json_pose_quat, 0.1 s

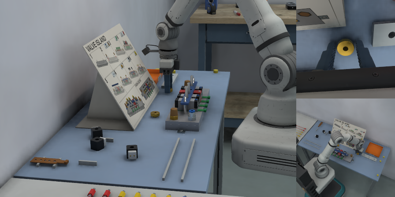R 513 -169 17, -1 0 -100, 22 -98 0, 37. Camera -178 1516 566, 40 -86 -31, -91 -41 -2
{"arm": {"position": [0.513, -0.169, 0.017], "rotation": [0.001, -0.994, -0.109, 0.003], "gripper": 0.037}}

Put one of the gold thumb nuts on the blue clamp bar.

{"arm": {"gripper": 0.002}}
